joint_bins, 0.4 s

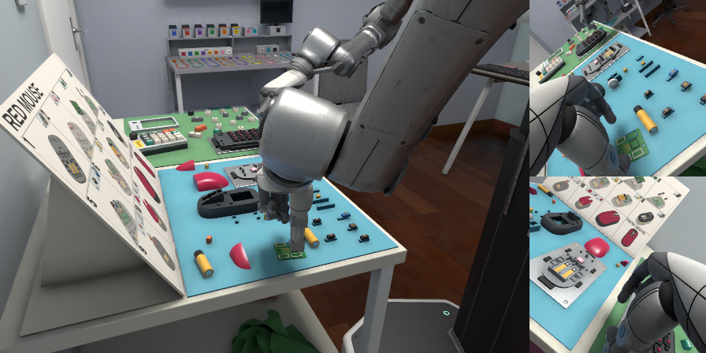R joints 10 53 -55 125 7 -46 47, 476 -173 58, 11 12 -99, 85 50 16, 21, tips 15 25 122, 17 77 124, 7 47 81, -11 43 72. L joints 69 67 -125 111 23 5 34, 462 239 35, -4 -4 -100, -22 98 -3, 28, tips 15 -20 122, 17 -82 123, 7 -47 80, -11 -44 71. Torso joints 846. Base. Camera 495 720 363, 1 -90 -44, -100 -1 0

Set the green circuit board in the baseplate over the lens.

128 128 128 128 128 128 128 50 128 128 128 128 128 128 128 128 128 128 128 128 126 127 129 127 128 128 127 70 128 128 128 128 128 128 128 128 128 128 128 128 128 128 128 128
